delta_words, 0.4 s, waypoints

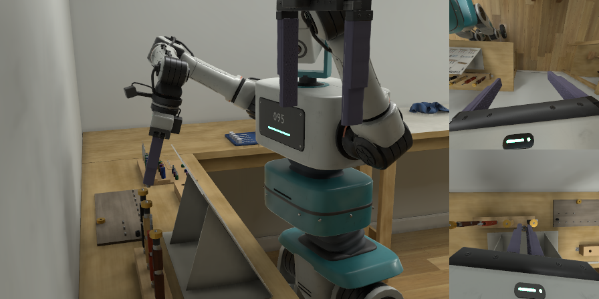R -187 390 1173, -26 96 -1, -9 -1 100, 14. L 116 126 660, 0 100 0, 42 0 -91, 128. Base. Camera 635, -1 27 96, 100 2 0

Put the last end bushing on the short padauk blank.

R right 35 down 5 near 132 ccw 9 close 14 L right 0 tipaway 0 B500500500
